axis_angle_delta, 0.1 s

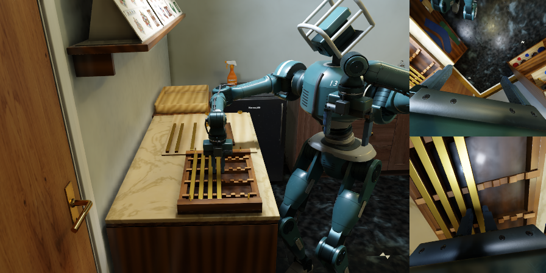R 538 -154 60, 0 0 -100, -77 64 0, 23. L 411 281 300, -1 0 -100, 0 100 0, 110. Base. Camera 1290 758 708, -56 -73 -39, -78 62 -4

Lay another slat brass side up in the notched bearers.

right position: -0.8 -2.0 3.1; rotation: 0.56 0.82 -0.07 0.1; gripper: 4.1
left position: 0.0 0.0 0.0
base: 0.0 0.0 0.0
